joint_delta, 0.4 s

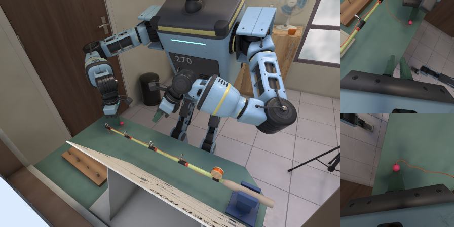R joints 100 44 -87 106 -105 85 -61, 479 -202 12, 0 -1 -100, 83 56 0, 0. L joints 85 32 -66 122 -118 75 12, 437 7 98, 20 -53 -83, -94 -35 -1, 16. Torso joints 399. Base. Camera 874 390 562, -64 -46 -61, -55 84 -5

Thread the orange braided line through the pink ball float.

R499499498499501502499500 L501500500499501500499500 B500500500
